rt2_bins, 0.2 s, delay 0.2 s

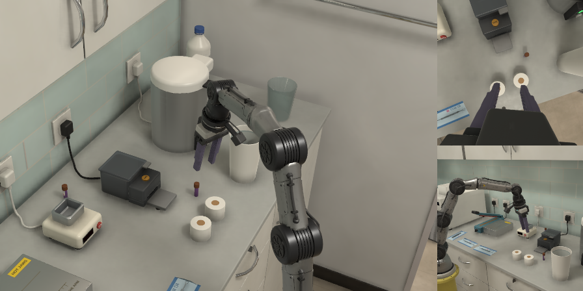R 373 -313 203, 18 -8 -98, -41 -91 0, 38. Camera -159 891 1222, 31 -75 -59, -91 -42 6

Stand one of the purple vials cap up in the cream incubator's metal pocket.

0 139 110 100 122 119 108 169
